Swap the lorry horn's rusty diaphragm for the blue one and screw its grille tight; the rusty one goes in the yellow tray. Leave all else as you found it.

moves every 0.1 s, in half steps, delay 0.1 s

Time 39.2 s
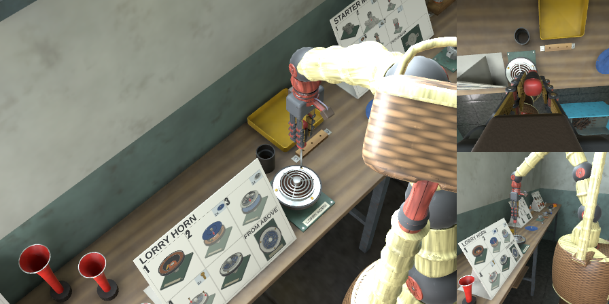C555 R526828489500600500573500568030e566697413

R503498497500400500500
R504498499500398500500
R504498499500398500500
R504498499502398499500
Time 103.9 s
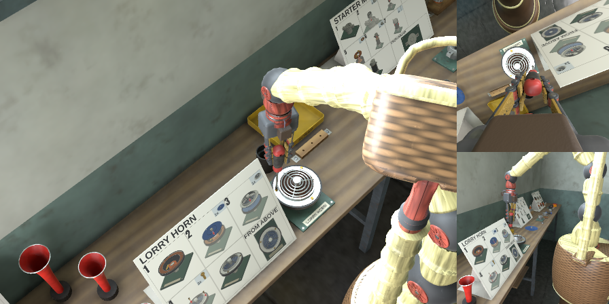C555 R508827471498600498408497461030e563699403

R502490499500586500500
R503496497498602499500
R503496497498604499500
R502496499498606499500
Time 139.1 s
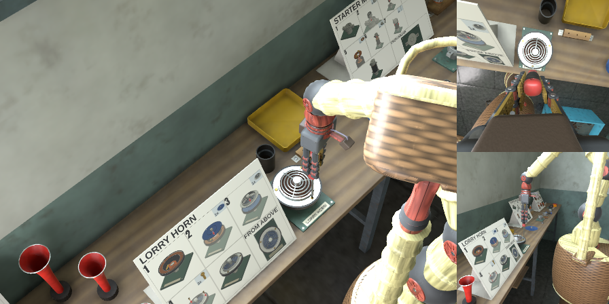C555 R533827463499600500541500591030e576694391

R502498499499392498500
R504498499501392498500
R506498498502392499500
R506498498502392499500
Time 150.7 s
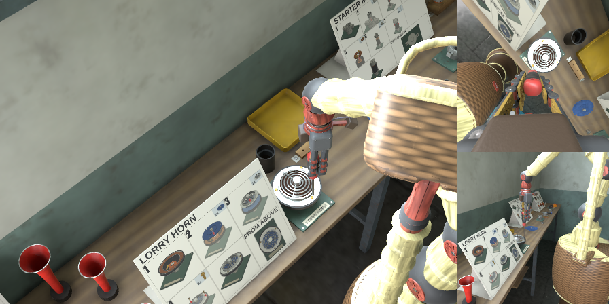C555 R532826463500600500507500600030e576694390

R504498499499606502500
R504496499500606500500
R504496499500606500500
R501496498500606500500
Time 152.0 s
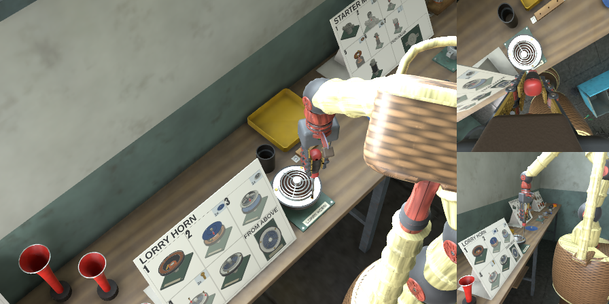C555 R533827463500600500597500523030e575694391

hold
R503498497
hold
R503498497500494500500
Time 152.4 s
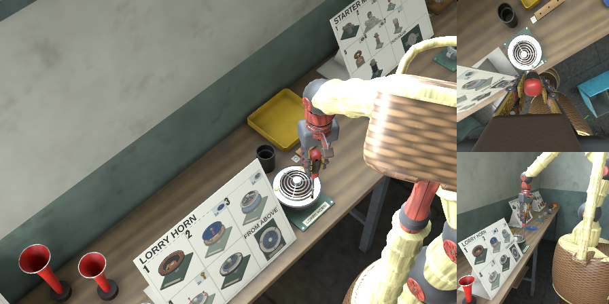C555 R533827463500600500597500523030e575694391

R504498499500456500500
R504498499500416500500
R504498499500396500500
R501498498499392498500
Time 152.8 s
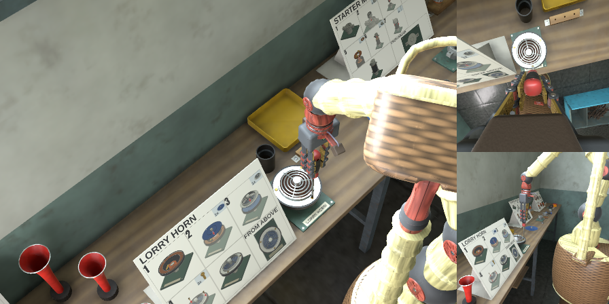C555 R533827463500600500573500568030e576694391

R501498498501392498500
R503498497499394498500
R504498499500394500500
R504498499500392500500
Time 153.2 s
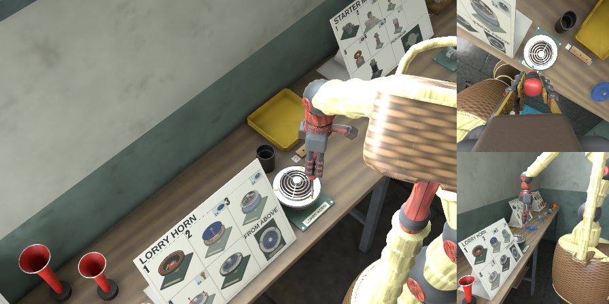C555 R532827463500600500512500599030e576694391

R504500499501392498500
R504500499501392498500
R504500499501392498500
R504500499501392498500
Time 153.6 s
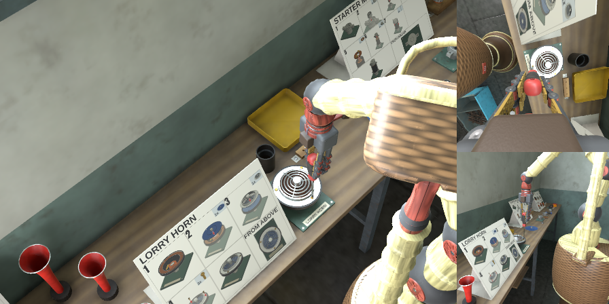C555 R533827463500600500429500571030e576694391

R504500499501392498500
R504500499502392499500
R504500499502394499500
R504498499502402499500
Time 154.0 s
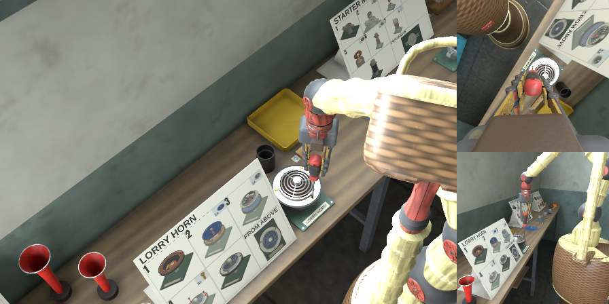C555 R533827463500600499400500498030e575694391

R502494499502442499500
R502488499502494499500
R502486499502548499500
R504490499502586499500
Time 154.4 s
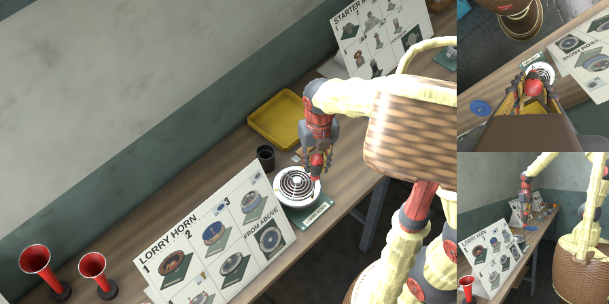C555 R533826463500600500401500489030e576694390

R504496499500602500500
R502498499501604502500
R502498499501606502500
R502496499500606500500
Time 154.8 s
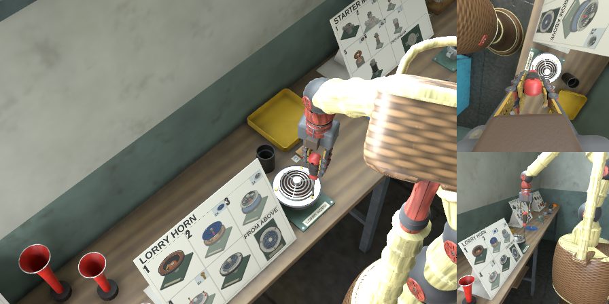C555 R533826463500600500421500561030e576694390

R504496499500606500500
R504496499500606500500
R504496499501606502500
R502496499501604502500
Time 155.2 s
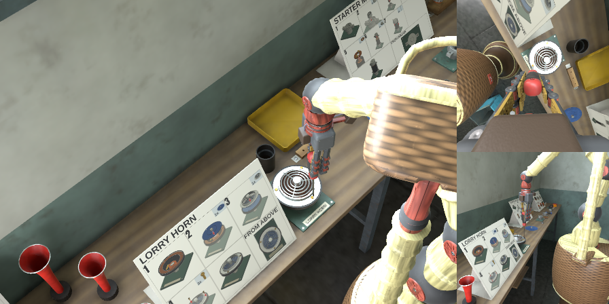C555 R533826463500600500488500599030e576694390

R501498498500604500500
R501498498498606501500
R502496499501606502500
R504496499501606502500
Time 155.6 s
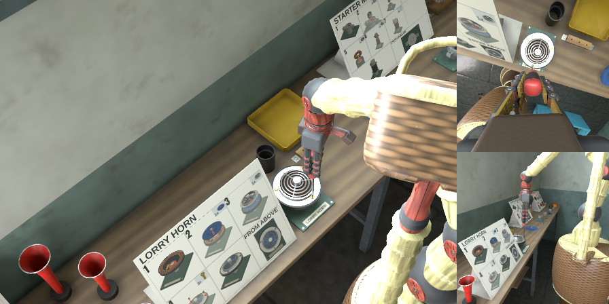C555 R532826463500600500562500579030e576694390

R504496499501606502500
R504496499500598500500
R504496499500562500500
hold
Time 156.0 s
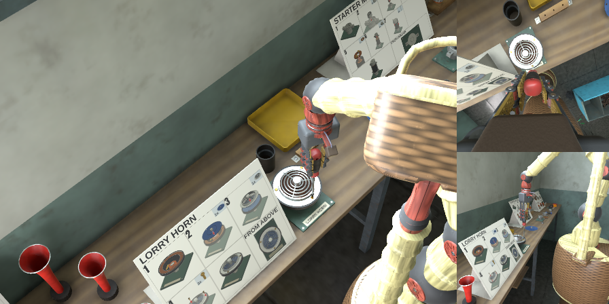C555 R533826463500600500597499524030e576694390

hold
R501496498500500500500
hold
hold
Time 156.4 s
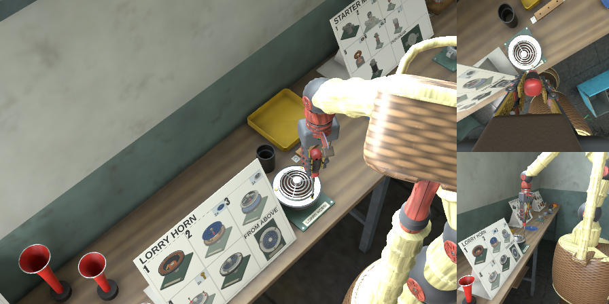C555 R533826463500600500597500523030e576694390

R502502499
R502506501
R502504499
hold
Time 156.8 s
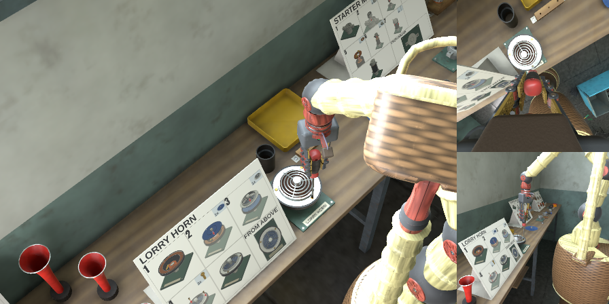C555 R532827463501600500597499523030e575694391

hold
R504498499501466502500
R504498499501430502500
R504498499500414500500
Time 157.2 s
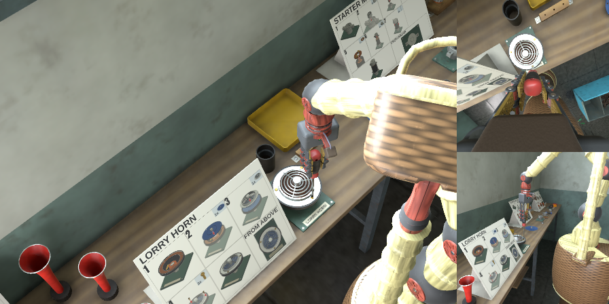C555 R533827463500600500588500547030e575694391

R501498498500414500500
R501500498500414500500
R503500497500414500500
R504500499500414500500
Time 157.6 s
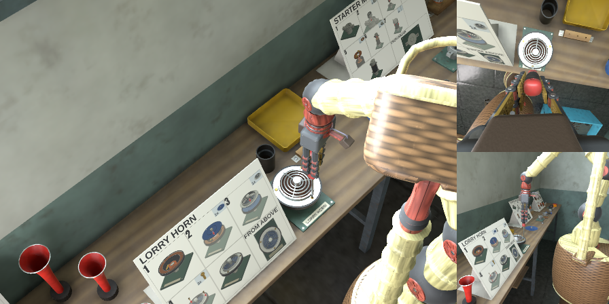C555 R532827463500600500542500591030e575694391

R504500499500420500500
R504500499500450500500
R503500497500482500500
hold
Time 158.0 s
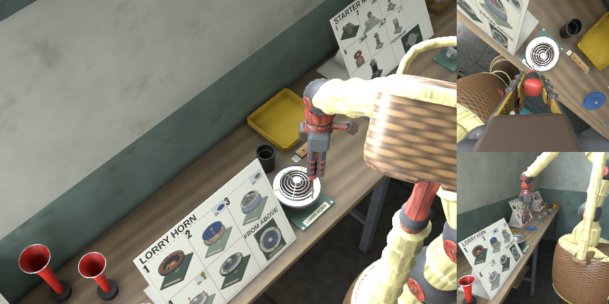C555 R533827463500600500505500600030e575694391

hold
R504498499500502500500
R504496499500506500500
R504486499500508500500
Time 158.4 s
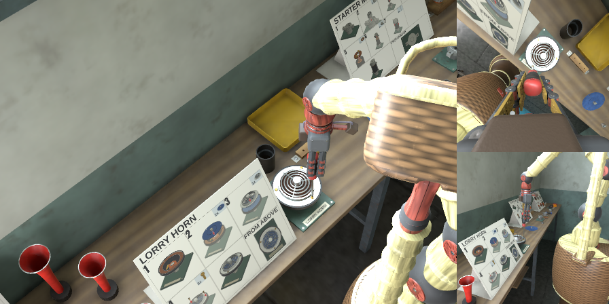C555 R533827463500600500506500600030e576694391

R504474501502512499500
R506464509505520503500
R508460521508532508500
R513466540512550515500
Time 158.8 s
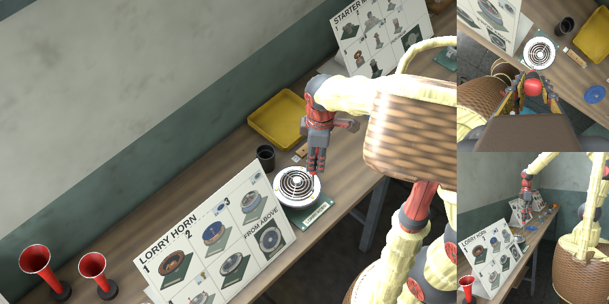C555 R533821465498600504521497598030e578693387

R517476555516568521500
R519490563517578526500
R518496568517582533500
R519500570514582538500
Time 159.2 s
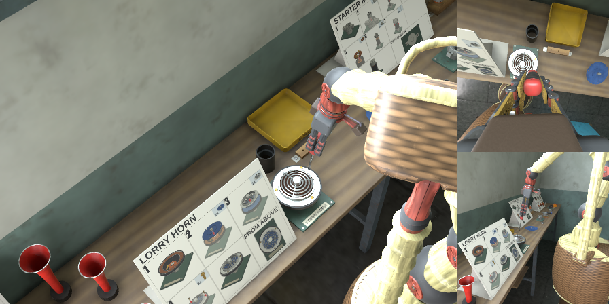C555 R536819478485597520570496571030e582693385

R517502572511580541500
R517506572508578545500
R517508572507578548500
R517510572503574551500
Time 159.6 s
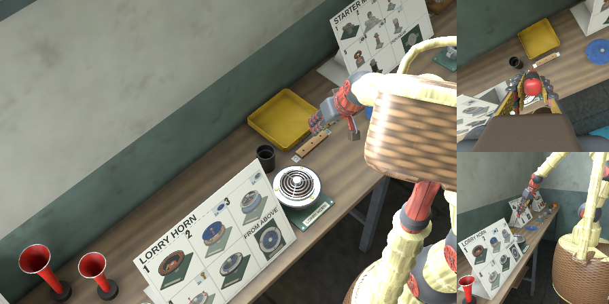C555 R540821494472588538596521521030e583695388

R517510570502570553500
R517514570499566556500
R516518568497562559500
R521526569496560563500
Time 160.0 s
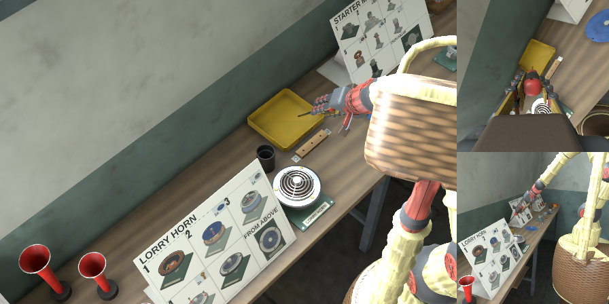C555 R543824510462575554578558475030e584706392

R528536567493558568500
R546552562490556571500
R563568556489552573500
R575580540488548578500
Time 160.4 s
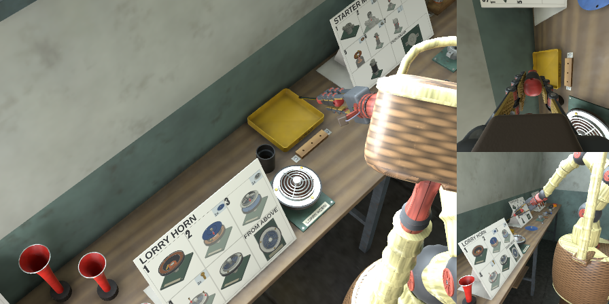C555 R551836523452557566524581447030e587726400

R583584525486546580500
R587584499483542581500
R588580474483536581500
R587576454482530579500
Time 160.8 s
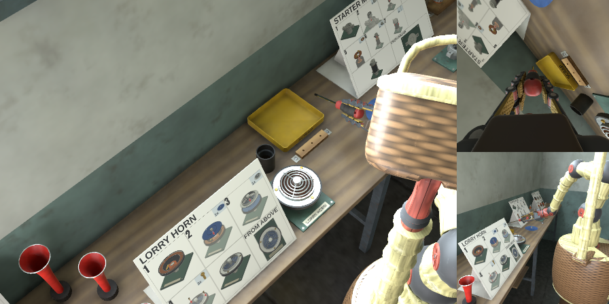C555 R567852525446538575467572440030e593739410

R583574440482524579500
R573574439482518573500
R560574447484512562500e571588564
R542570462489508544500e564576568
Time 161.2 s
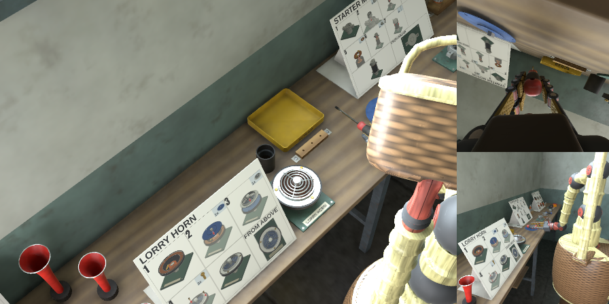C555 R585870512443515581425529441030e611761424

R525566477493504527500e550568563
R509554487497502513500e532552549
R500536492e519534540
R498520494e512518530
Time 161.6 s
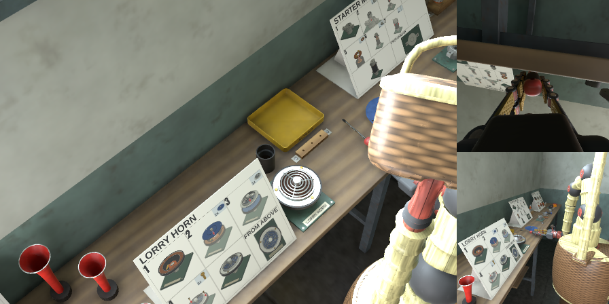C555 R588882509443510582420517442030e619773435

R499508498e507510519
Re503506510
R499498498
hold
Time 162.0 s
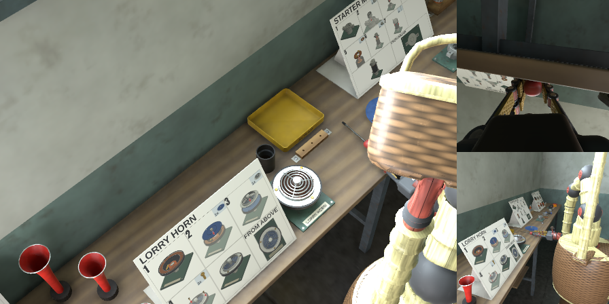C555 R588884510443510582420518442030e621774437

hold
R499496498
hold
hold
R497496497
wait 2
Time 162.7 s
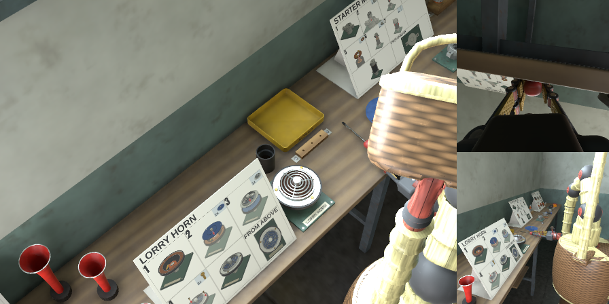C555 R588884509443510582420518442030e620774437

R498496499
hold
R499496498500500500519
hold
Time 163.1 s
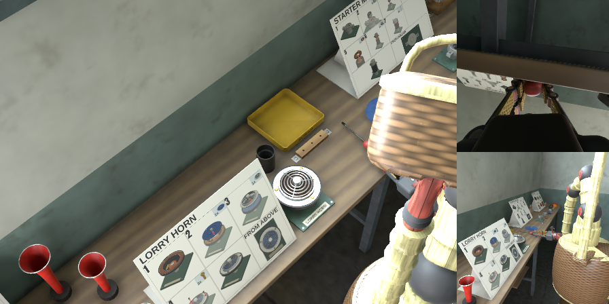C555 R588884509443510582420517442030e620774437

hold
hold
hold
hold
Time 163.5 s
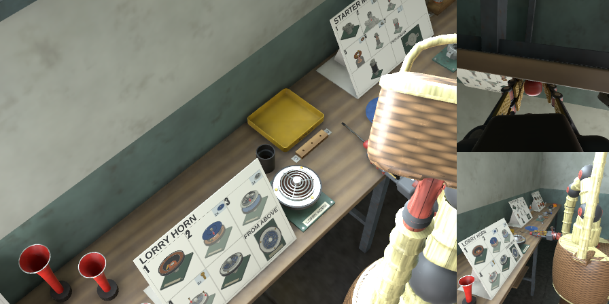C555 R588884509443510582420517442049e620774437

hold
hold
R500488494
R502476491
R500458494500500494500
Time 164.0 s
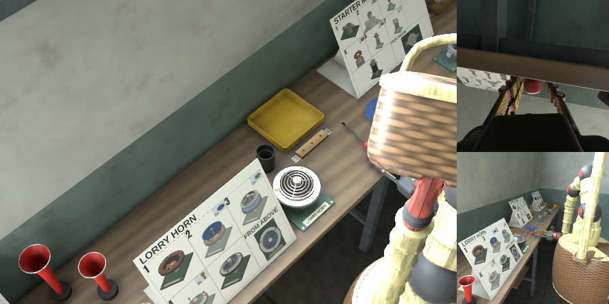C555 R588882509443510582420517442049e620772436

R494444502500498484490
R479438520499494467500
R460442538497490449500
R438450548494482433500
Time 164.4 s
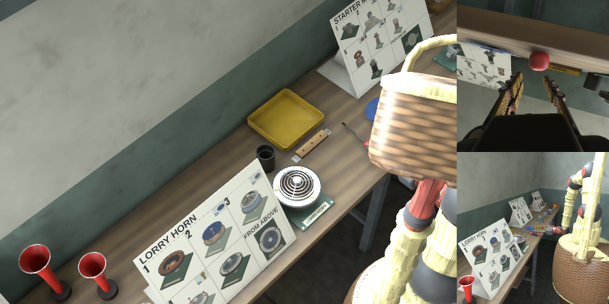C555 R586872512444521580426531440047e616759433

R423458544491476422500
R414464519486468419500
R411468491483462422500
R414472465481456429500
